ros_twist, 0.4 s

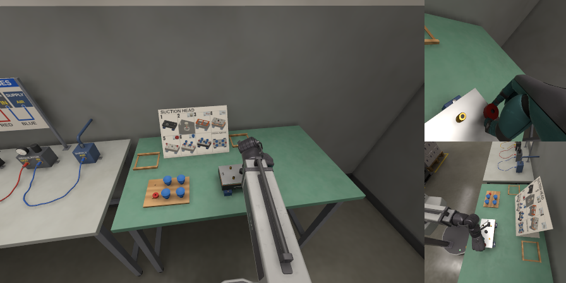R 600 -141 948, 0 0 -100, 30 -96 0, 8, tips 15 27 122, 16 64 123, 6 36 84, -8 31 76, -18 32 68. Base. Camera 39 163 1612, 77 -7 -63, -9 -100 0

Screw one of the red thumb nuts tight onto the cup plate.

twist: {linear: {x: 0.001, y: 0.002, z: 0.000}, angular: {x: 0.00, y: 0.00, z: -0.49}}
gripper: {position: 0.000}
thumb: {thumb_x: 0.002, thumb_y: 0.018, thumb_z: -0.012}
index: {index_x: 0.003, index_y: -0.015, index_z: -0.008}
middle: {middle_x: 0.000, middle_y: -0.003, middle_z: -0.012}
ring: {ring_x: 0.000, ring_y: -0.002, ring_z: -0.008}
little: {little_x: 0.001, little_y: -0.003, little_z: -0.012}
cmd_vel: {linear: {x: 0.000, y: 0.000}, angular: {z: 0.000}}
